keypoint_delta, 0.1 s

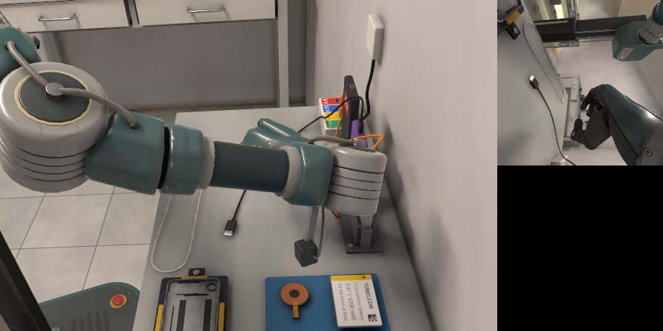R 0 491 617, 5 62 78, -93 -25 26, 10, tips 17 30 106, 18 64 108, 6 44 74, -10 41 66, -21 40 59. Base. Camera 597, -4 63 78, 100 6 0

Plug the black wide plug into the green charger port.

R501493514473534467480537462t500500500i500500500m500500499r500500500l500500500 B500500500
